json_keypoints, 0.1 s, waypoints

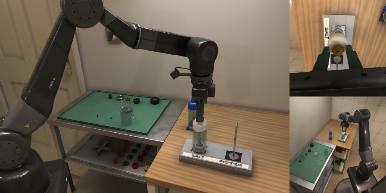R 659 37 174, 0 0 -100, 46 89 -1, 34. Base. Camera 364 -651 603, 14 89 -43, 98 -19 -7
{"arm": {"points": [659.5, 37.3, 294.4, 646.4, 12.7, 174.6, 671.6, 60.9, 174.3]}, "base": [0.0, 0.0, 0.000]}

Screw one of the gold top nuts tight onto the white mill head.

{"arm": {"points": [659.3, 37.2, 290.4, 654.2, 27.8, 170.5, 663.7, 45.8, 170.4]}, "base": [-0.2, 0.0, 0.000]}
